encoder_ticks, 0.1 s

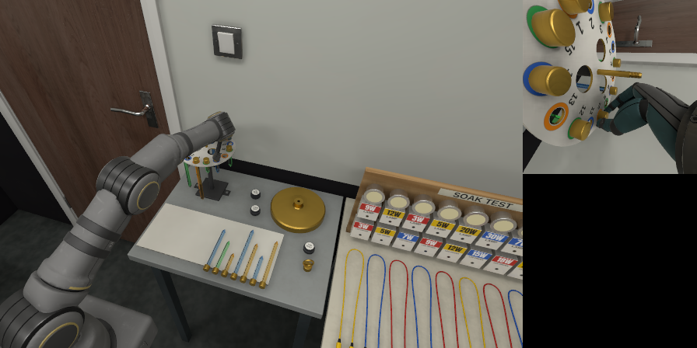R joints 15 55 9 53 45 35 -123, 737 -49 211, 62 -25 -75, 39 92 1, 4, tips 14 26 105, 13 52 106, 5 34 53. Torso joints 579. Base. Camera -36 -402 847, 69 21 -69, 30 -95 1
2222,2675,2146,2654,2555,2447,644,4,14,26,105,13,52,106,5,34,53,579,0,0,2048

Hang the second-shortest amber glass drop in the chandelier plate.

2222,2675,2146,2654,2555,2447,644,7,14,23,105,13,55,106,4,34,53,579,0,0,2048
